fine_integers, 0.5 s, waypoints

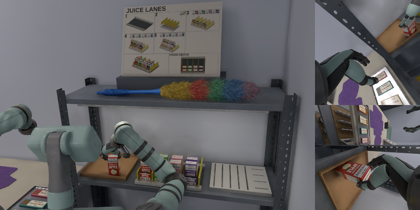R 582 -54 88, 58 -12 -81, 5 99 -11, 43, tips 13 11 104, 17 67 105, 3 66 105. L 492 209 187, 0 0 -100, -99 13 0, 48, tips 12 -9 104, 17 -70 105, 4 -70 105. Base. Camera -478 -273 648, 96 1 -29, -1 -100 -4
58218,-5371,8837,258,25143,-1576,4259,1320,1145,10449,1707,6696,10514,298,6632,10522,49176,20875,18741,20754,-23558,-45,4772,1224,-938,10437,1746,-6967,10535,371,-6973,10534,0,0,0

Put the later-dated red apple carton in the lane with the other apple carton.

58069,-7605,12773,262,25049,-1594,2782,1412,3408,9966,1680,5258,10244,331,5692,10320,49156,20908,18743,20672,-23682,5,4781,1232,-919,10436,1742,-6981,10536,375,-6974,10531,8,-3,-3
